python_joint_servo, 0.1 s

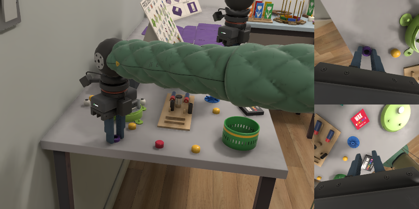R joints 92 50 -94 131 -91 87 -52, 575 -150 118, 0 0 -100, -74 -67 0, 28. L joints 88 29 -99 78 90 -79 5, 920 125 13, 0 0 -100, -69 -72 0, 23. Torso joints 599. Camera 863 858 474, -6 -89 -45, -100 4 4
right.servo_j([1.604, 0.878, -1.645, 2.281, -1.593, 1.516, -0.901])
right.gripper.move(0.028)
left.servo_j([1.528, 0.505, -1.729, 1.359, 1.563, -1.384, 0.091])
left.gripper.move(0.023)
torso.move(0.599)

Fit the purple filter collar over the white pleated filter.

right.servo_j([1.593, 0.878, -1.653, 2.280, -1.611, 1.508, -0.900])
left.servo_j([1.528, 0.506, -1.732, 1.362, 1.562, -1.381, 0.093])
left.gripper.move(0.000)
torso.move(0.609)
